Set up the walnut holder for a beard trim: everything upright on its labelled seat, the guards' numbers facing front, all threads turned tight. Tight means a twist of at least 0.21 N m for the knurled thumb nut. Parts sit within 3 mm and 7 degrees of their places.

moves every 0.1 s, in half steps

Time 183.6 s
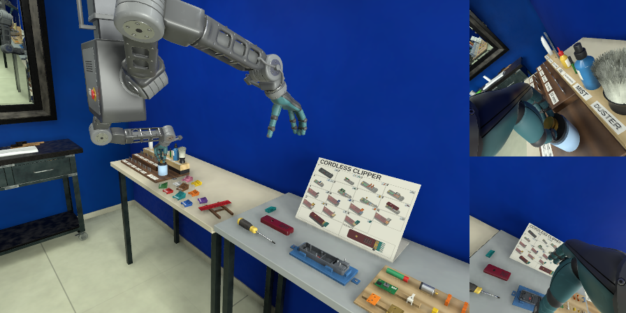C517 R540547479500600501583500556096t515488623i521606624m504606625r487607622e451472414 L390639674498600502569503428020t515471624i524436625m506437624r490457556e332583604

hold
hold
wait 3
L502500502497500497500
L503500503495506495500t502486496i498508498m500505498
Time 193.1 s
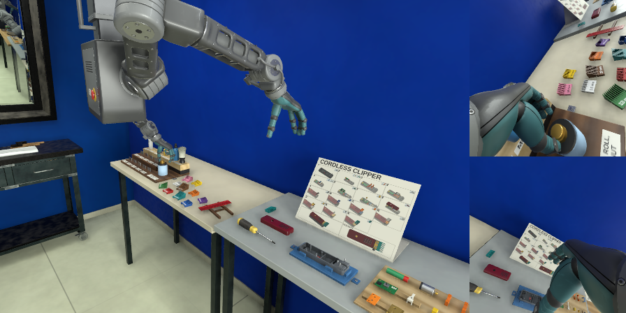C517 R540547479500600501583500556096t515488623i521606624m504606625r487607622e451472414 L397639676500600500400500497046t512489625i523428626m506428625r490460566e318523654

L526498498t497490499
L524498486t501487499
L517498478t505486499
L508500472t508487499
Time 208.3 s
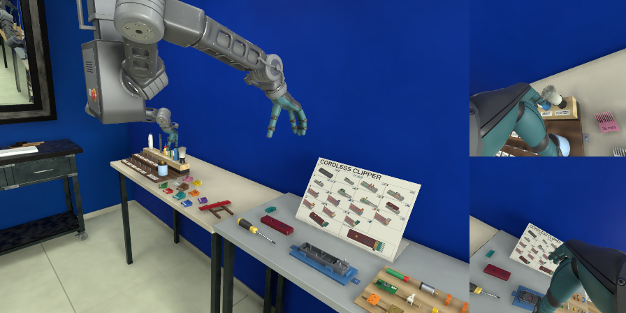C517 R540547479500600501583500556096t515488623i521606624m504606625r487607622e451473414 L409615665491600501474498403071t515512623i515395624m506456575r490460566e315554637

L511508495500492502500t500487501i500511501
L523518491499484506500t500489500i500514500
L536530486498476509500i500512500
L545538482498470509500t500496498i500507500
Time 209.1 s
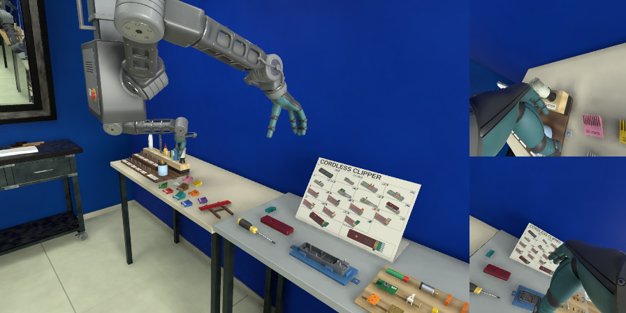C517 R540547479500600501583500556096t515488623i521606624m504606625r487607622e451472414 L423627660481598494509496401034t515489624i515423625m506456573r490460566e342577629

L549542481498466511500t500501500i500494500m500500501r500500501
L549542481498466511500t500503500
L549542481500466510500
L549542481500466510500e594510479
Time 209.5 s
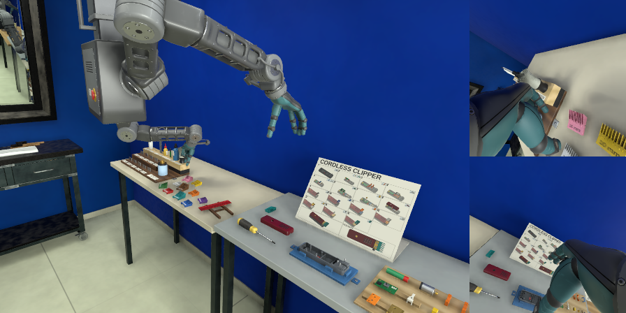C517 R540547479500600501583500556096t515488623i521606624m504606625r487607622e451472414 L433636655476596487534496406037t515489624i515418625m506456574r490460566e362583622

L547542481498466511500
L547540483498466511500
L549540483498468511500
L544542484500470508500
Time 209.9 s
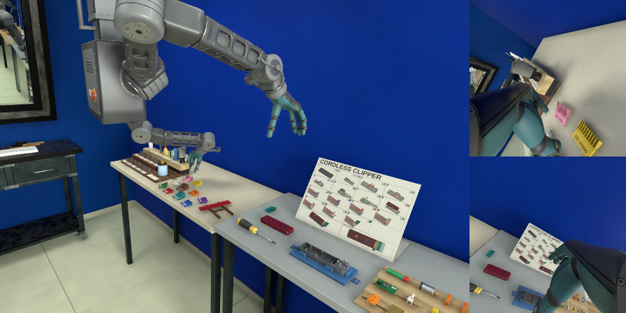C517 R540547479500600501583500556096t515488623i521606624m504606625r487607622e451473414 L443645651472594479556498417038t515490624i515417625m506456574r490460566e383582617

L536544488499474506500
L522540489499482506500
L513530493501490504500
L503518497
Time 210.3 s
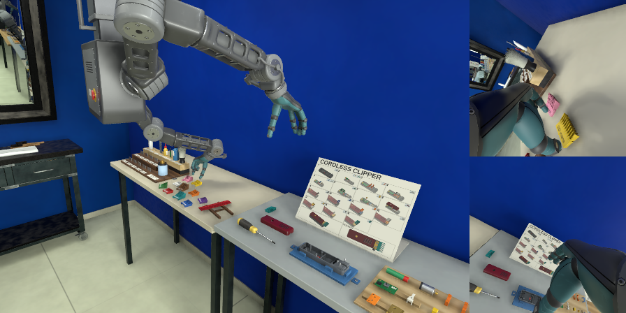C517 R540547479500600501583500556096t515488623i521606624m504606625r487607622e451473414 L448652648471592475567501426038t515490624i515417625m506456574r490460566e397578614

hold
hold
L500500502
L502504502500502498500
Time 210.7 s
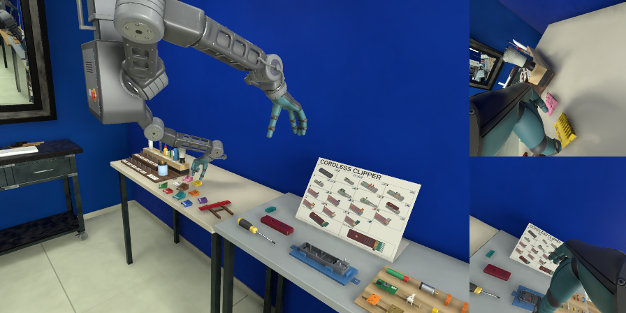C517 R540547479500600501583500556096t515488623i521606624m504606625r487607622e451473414 L448653648472593475567501426038t515490624i515417625m506456574r490460566e397578614

L504508501
L506514501500502498500
L508520500500504500500
L506528499
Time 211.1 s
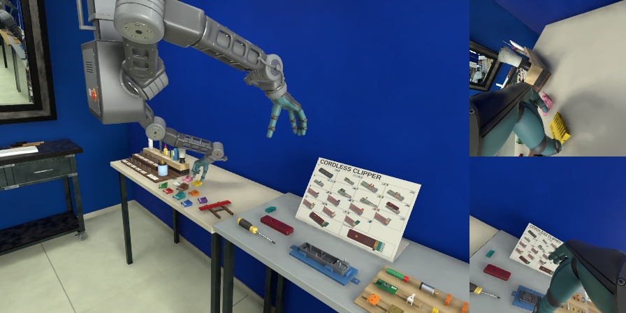C517 R540547479500600501583500556096t515488623i521606624m504606625r487607622e451473414 L450657648472593476565500424038t515490624i515417625m506456574r490460566e399577613

L502532498
L500528500
L500522500
L500512502500500498500
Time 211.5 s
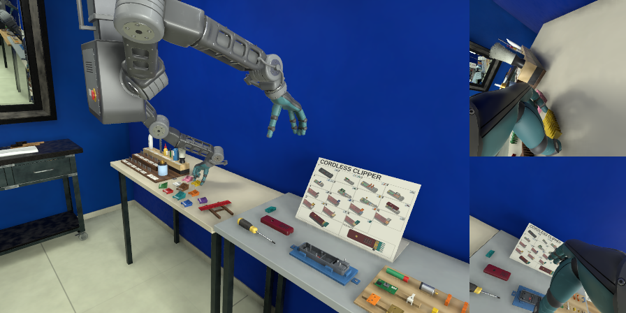C517 R540547479500600501583500556096t515488623i521606624m504606625r487607622e451473414 L450662648472593476565500424038t515490624i515417625m506456574r490460566e404574612

hold
L498500500
hold
Lt500494500i500506500
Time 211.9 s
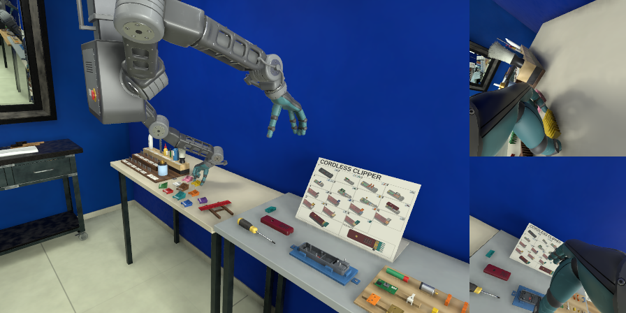C517 R540547479500600501583500556096t515488623i521606624m504606625r487607622e451473414 L450662648472593475565499424037t515489624i515417625m506456574r490460566e404575612

hold
Lt500495500i500505500
Lt500496500i500505500
hold
Lt500498500i500502500r500500499
Lt501493499i501506499m500500498r500500498
Lt501488498i501511498m500500497r500500497
Lt501488498i501511498m500500497r500500497
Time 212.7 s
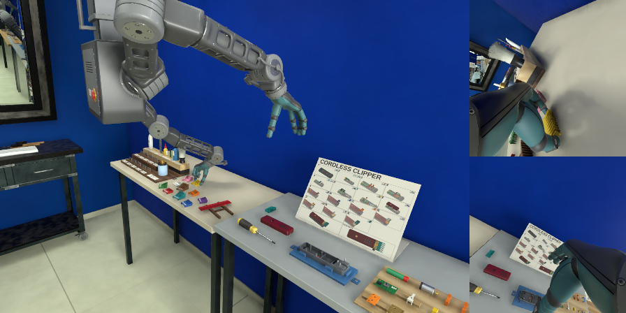C517 R540547479500600501583500556096t515488623i521606624m504606625r487607622e451473414 L450662648472593475565500424027t515483624i515424625m506456572r490460564e404575612

Lt501487498i501513498m500500497r500500497
Lm500500497r500500497
Lm500500497r500500497
L500498500m500500497r500500497
L500490500
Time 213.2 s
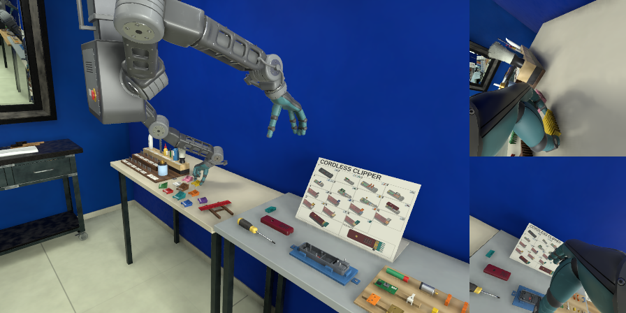C517 R540547479500600501583500556096t515488623i521606624m504606625r487607622e451473414 L450662648472593475565500424027t515483624i515425625m506456568r490460559e404575612

L498480502m500500497r500499497
L492462508503500497500
L483442514505500495500m500500497
L465426526508500492500t500487498m500499498r500499499
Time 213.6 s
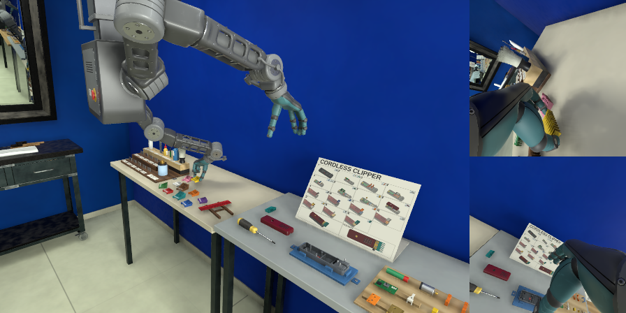C517 R540547479500600501583500556096t515488623i521606624m504606625r487607622e451473414 L448655650474594477565500424027t515483624i515425625m506456564r490459557e395579614

L453416537512502489500
L448414541513502487500e409526504
L446414543513502487500e429530469
L445412545515500486500e444528453
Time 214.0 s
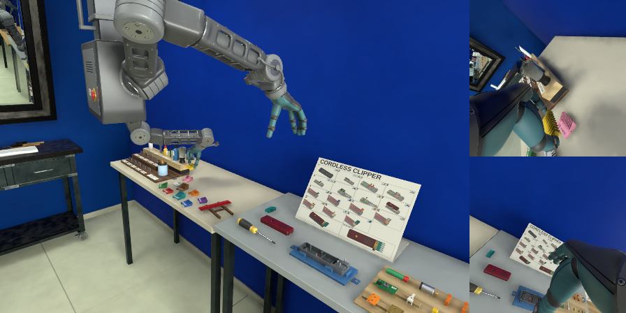C517 R540547479500600501583500556096t515488623i521606624m504606625r487607622e451473414 L439637659483598486565500424027t515483624i515425625m506455563r490458556e377585614

L441412546516500488500e447520465
L441412546516500488500e447512483
L441416548517500486500e445506494
L438424551519502483500e449506485
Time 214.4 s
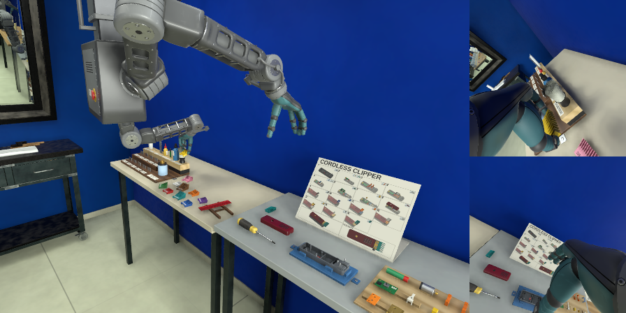C517 R540547479500600501583500556096t515488623i521606624m504606625r487607622e451473414 L427619669493600498565502424027t515483624i515425625m506455563r490458556e366588609

L431434557519502483500e445504486
L425446560521500483500
L421452565522500481500
L417458566522502481500
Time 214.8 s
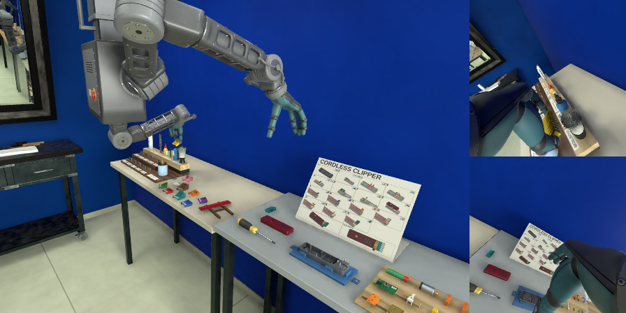C517 R540547479500600501583500556096t515488623i521606624m504606625r487607622e451473414 L412607682507599512565505424027t515483624i515425625m506455563r490458556e353588607

L419460566522502481500
L420462563522500481500e429488487
L427464558520500481500e438486488
L443472546517500486500
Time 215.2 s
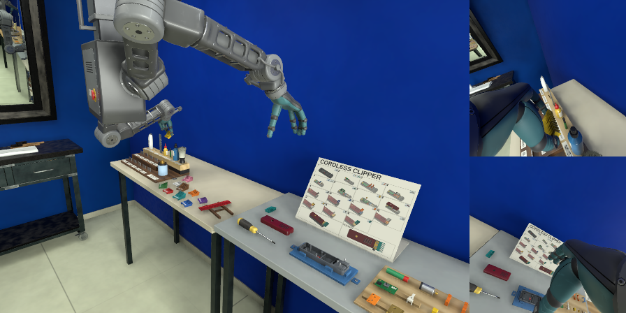C517 R540547479500600501583500556096t515488623i521606624m504606625r487607622e451473414 L396599695520594526565507424027t515483624i515425625m506455563r490458556e339586605

L464482531512500489500
L483492514
hold
hold
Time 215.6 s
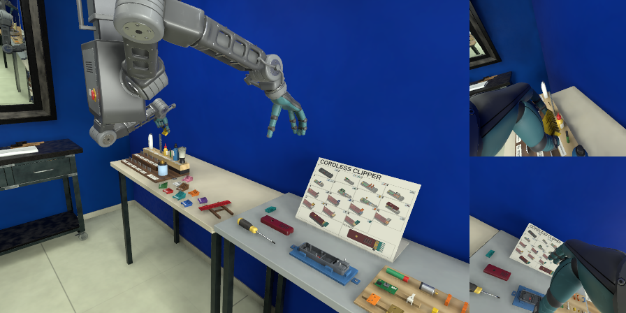C517 R540547479500600501583500556096t515488623i521606624m504606625r487607622e451473414 L391596700525592531565508425027t515483624i515425625m506455563r490458556e335585603

hold
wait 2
R500510500e500510500 L500510500t502487498r500499500e498510502
R500526500e500528500 L500526500e498526502
R500544500e500542500 L500544500e500540500
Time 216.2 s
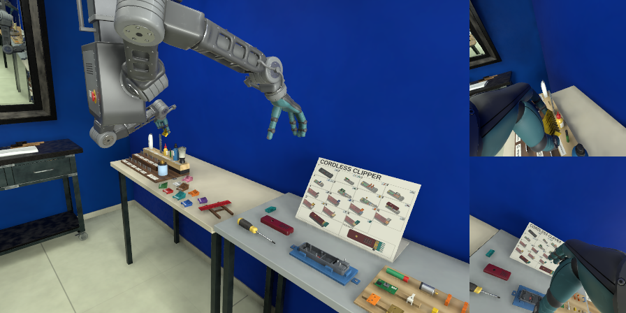C517 R540550479500600501583500556096t515488623i521606624m504606625r487607622e451475414 L391599700525592531565508425027t515483624i515425625m506455563r490457556e335587603

R500552500e502546500 L500550500e500544498
R500552500e502544502 L500552500e499544496
R500544500e500542500 L500544500e500544498
R500530500e496540499 L500532500e501542504
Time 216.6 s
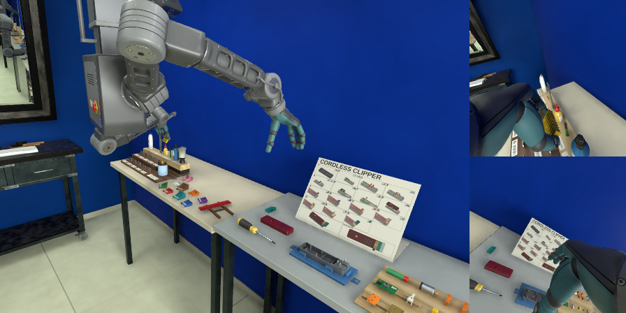C517 R540560479499600501583500556096t515488623i521606624m504606625r487607622e452484414 L391609700525592531565508425027t516483624i515425625m506455563r490457556e335597603

hold
hold
hold
hold
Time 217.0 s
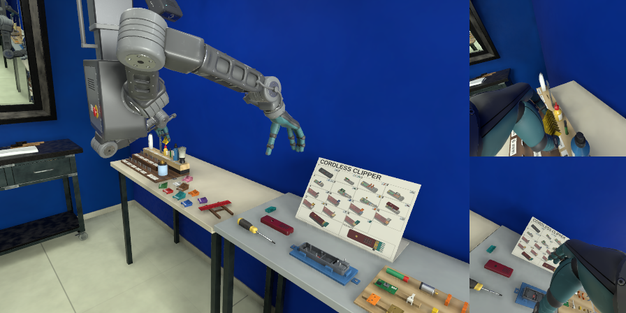C517 R540561479500600501583500556096t515488623i521606624m504606625r487607622e451487414 L391610700525592531565508425027t516483624i515425625m506455563r490457556e335599603

hold
L488504509503500497500
L474510520507500494500
L451522538514500489500
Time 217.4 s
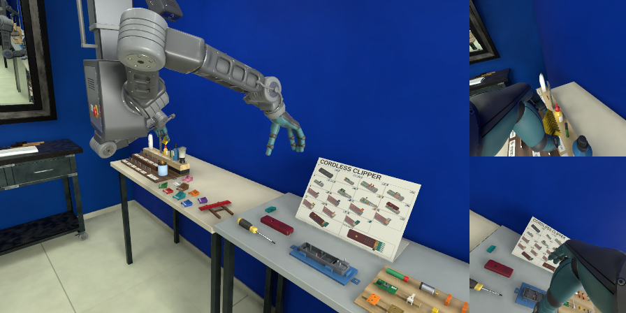C517 R540562479500600501583500556096t515488623i521606624m504606625r487607622e451487414 L389611702526591533565509425027t516483624i515425625m506455563r490457556e334599602

L434530552519502483500
L420536561522502479500e458486467
L415536567524500478500e459486474
L413536569524500478500
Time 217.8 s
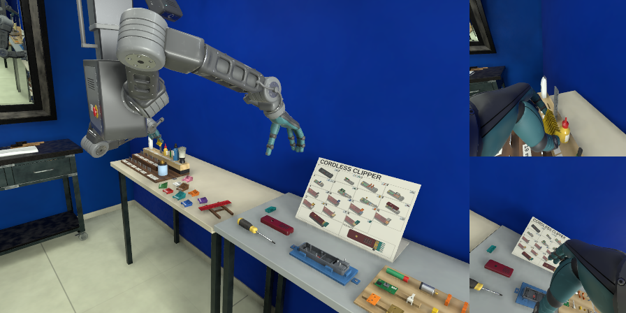C517 R540562479500600501583500556096t515488623i521606624m504606625r487607622e451487414 L374618714538581545566510426027t516483624i515425625m506455563r490457556e326597596

L413536567524500478500
L413536567526500478500
L413538569526500478500e487490515
L413536569524502478500
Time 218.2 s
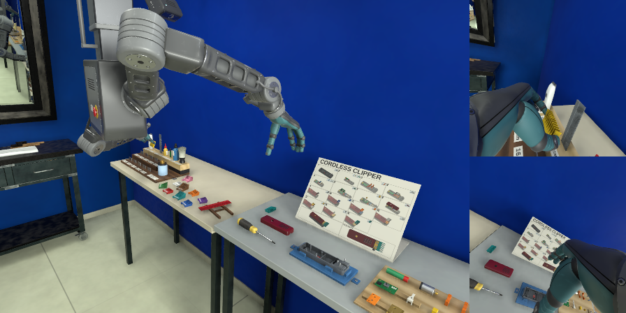C517 R540561479500600501583500556096t515488623i521606624m504606625r487607622e451487414 L357625729550565557567512427027t516483624i515425625m506455563r490457556e323595597

L414536571524502478500
L414538571524500478500
L419538568524500478500
L427538560521500483500
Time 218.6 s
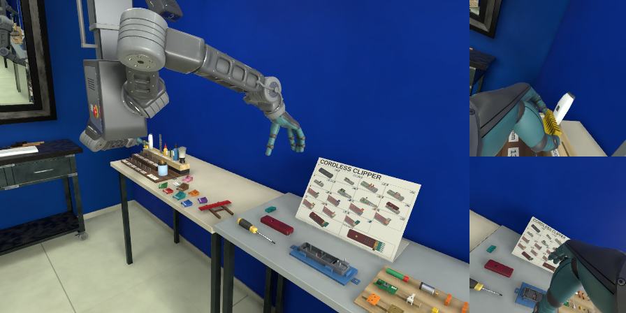C517 R540562479500600501583500556096t515488623i521606624m504606625r487607622e451487414 L341632744560546565568513428027t516483624i515425625m506455563r490457556e321592608

L441538546515498486500
L465532528510498491500t500487498
L484522512
L495512503
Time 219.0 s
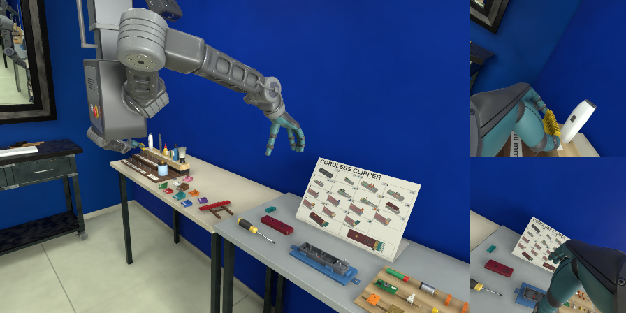C517 R540562479500600501583500556096t515488623i521606624m504606625r487607622e451487414 L333638751563537569569515429027t515483624i515425625m506455563r490457556e324589619

hold
L500500500
hold
L500502498
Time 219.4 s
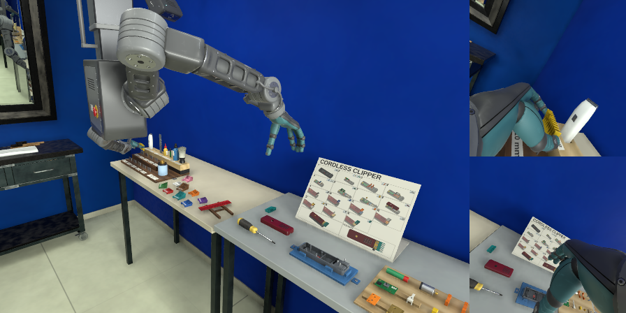C517 R540562479500600501583500556096t515488623i521606624m504606625r487607622e451487414 L332639751562537569569515429027t515483624i515425625m506455563r490457556e325589619

L500506498
L500510498
L499512496
L499510496
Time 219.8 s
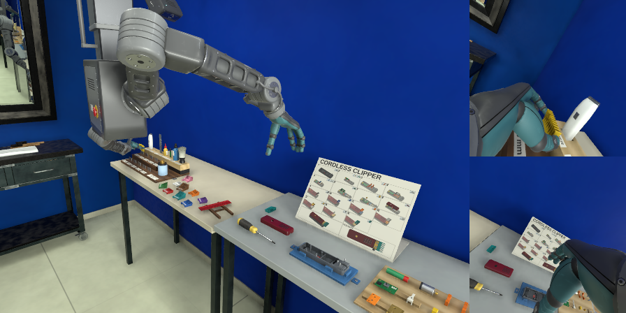C517 R540562479500600501583500556096t515488623i521606624m504606625r487607622e451487414 L332640750562537569569515429027t515483624i515425625m506455563r490457556e325589619

L500510498
L503508503
L506504507
L502502508
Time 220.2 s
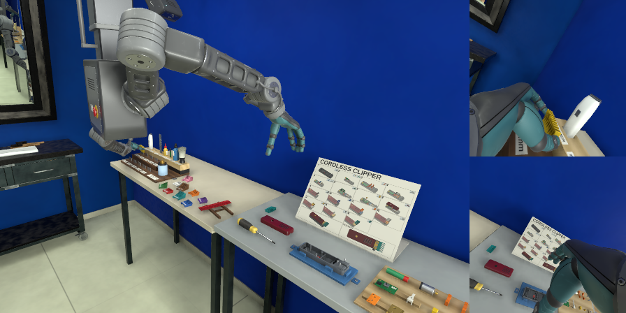C517 R540562479500600501583500556096t515488623i521606624m504606625r487607622e451487414 L333642750562537569569515429027t515483624i515425625m506455563r490457556e327589621

L497502507
L495504505498500498500
L495506505495500495500
L495508503492502492500
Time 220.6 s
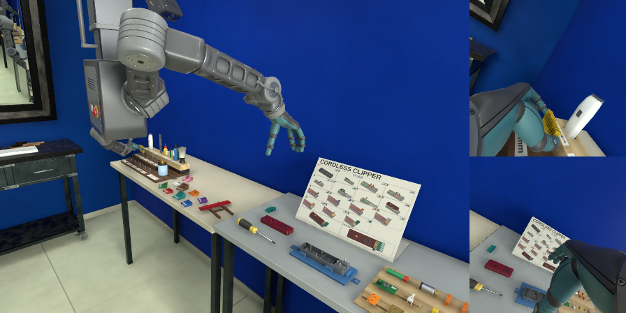C517 R540562479500600501583500556096t515488623i521606624m504606625r487607622e451487414 L332643752563537568570512429027t515483624i515425625m506455563r490457556e326588623

L494510501490502490500
L494510501490502490500
L494512501490500492500
L496510501493500495500
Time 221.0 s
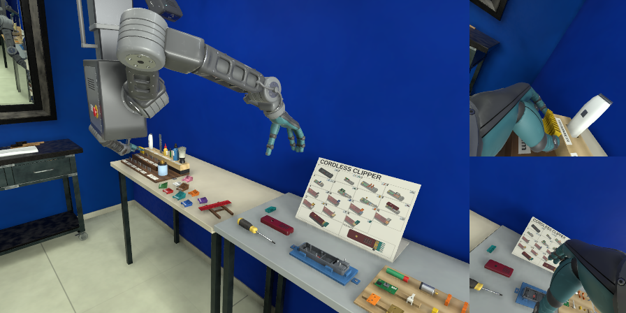C517 R540562479500600501583500556096t515488623i521606624m504606625r487607622e451487414 L331645752566537565569502428027t515483624i515425625m506455563r490457556e324585626

L498510500
L498512500
L500512500
L500510500
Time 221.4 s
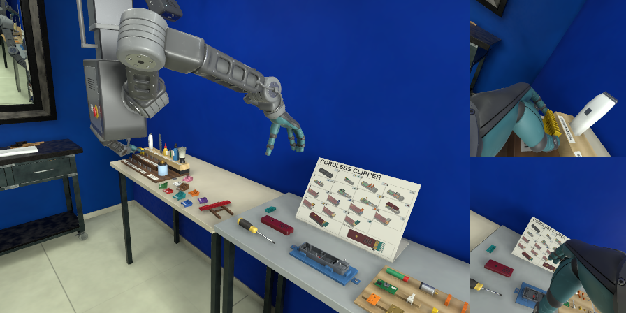C517 R540562479500600501583500556096t515488623i521606624m504606625r487607622e451487414 L331647752567538564569501428027t515483624i515425625m506455563r490457556e325584628

hold
L500498500
hold
hold
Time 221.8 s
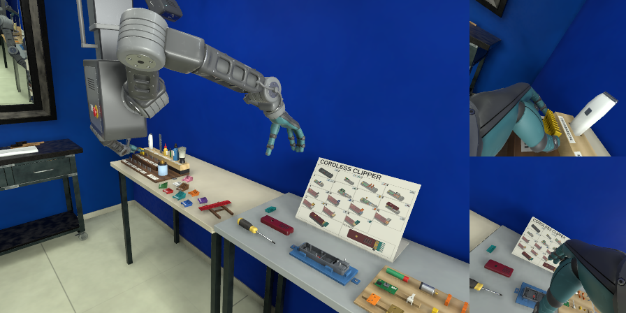C517 R540562479500600501583500556096t515488623i521606624m504606625r487607622e451487414 L331647752567538564569501428028t515483624i515425625m506455563r490457556e325584628

hold
hold
hold
Lt500493499i500506499
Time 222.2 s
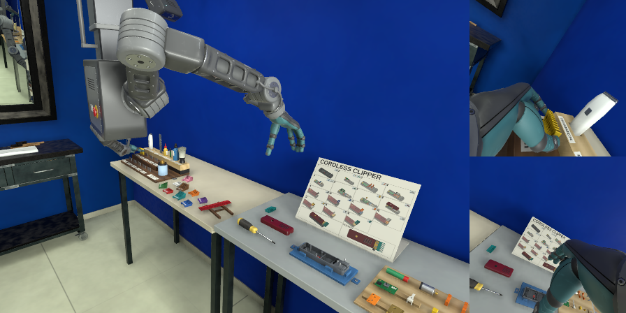C517 R540562479500600501583500556096t515488623i521606624m504606625r487607622e451487414 L331647752567538564569501428028t515483624i515425625m506455563r490457556e325584628

Lt499500500i500501500
Lt500502500i500498500
Lt500504500i500496500
Lt500505500i500494500m500501503r500501502
